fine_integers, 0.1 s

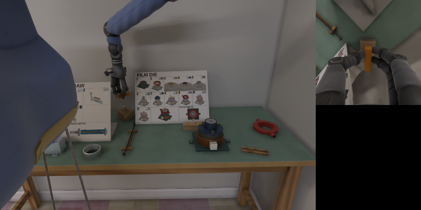R 848 -34 976, 0 0 -100, 65 76 0, 14, tips 0 -20 176, 15 16 178, -15 17 178. Base. Camera -254 -434 1410, 90 15 -41, 15 -99 -4
84829,-3410,97559,-10857,-29441,51,1376,0,-1956,17609,1517,1637,17755,-1517,1701,17777,0,0,0

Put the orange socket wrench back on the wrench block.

84833,-3421,97072,-10862,-29455,41,0,0,398,16539,1517,-186,17032,-1517,-186,17032,9,-7,0
